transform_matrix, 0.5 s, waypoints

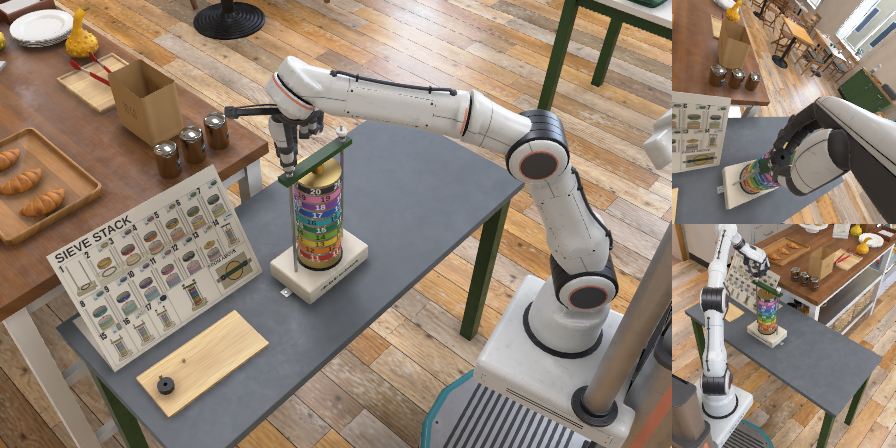R 660 169 411, 1 1 -100, 61 -79 0, 25, tips 21 44 176, 34 89 177, 9 92 177, -14 61 79, -31 60 73. Base. Camera 7 1006 1303, 38 -59 -72, -84 -54 0
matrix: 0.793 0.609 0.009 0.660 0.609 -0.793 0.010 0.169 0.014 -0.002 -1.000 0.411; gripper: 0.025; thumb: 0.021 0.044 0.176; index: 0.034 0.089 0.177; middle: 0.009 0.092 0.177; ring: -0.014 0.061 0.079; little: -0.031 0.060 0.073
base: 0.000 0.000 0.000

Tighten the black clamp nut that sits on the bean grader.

matrix: 0.798 0.603 0.006 0.660 0.603 -0.798 0.010 0.169 0.011 -0.004 -1.000 0.416; gripper: 0.030; thumb: 0.021 0.041 0.176; index: 0.034 0.092 0.177; middle: 0.009 0.095 0.177
